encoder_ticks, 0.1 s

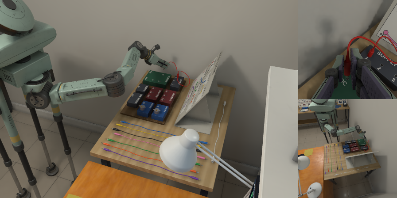R joints -29 97 -90 84 -130 66 67, 515 709 121, 45 65 -62, 83 -55 2, 10. Torso joints 579. Base. Camera 1273 -654 1059, -43 66 -61, 84 54 0
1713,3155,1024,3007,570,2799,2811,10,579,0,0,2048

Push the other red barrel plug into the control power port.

1706,3132,1008,2990,549,2777,2812,0,580,0,0,2048
